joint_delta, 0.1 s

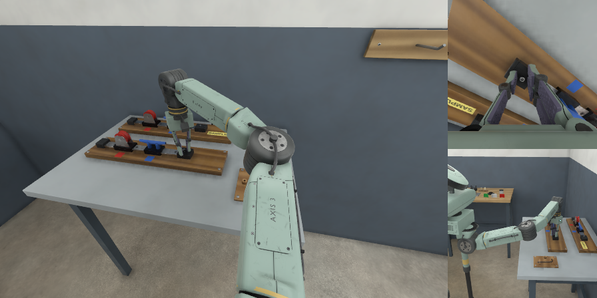R joints -5 103 -81 65 -82 103 -154, 712 390 63, 0 0 -100, -72 69 0, 20. Torso joints 581. Base. Camera 237 33 467, 75 31 -58, 38 -93 0

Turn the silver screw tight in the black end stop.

R500500500500500500500480 B500500500
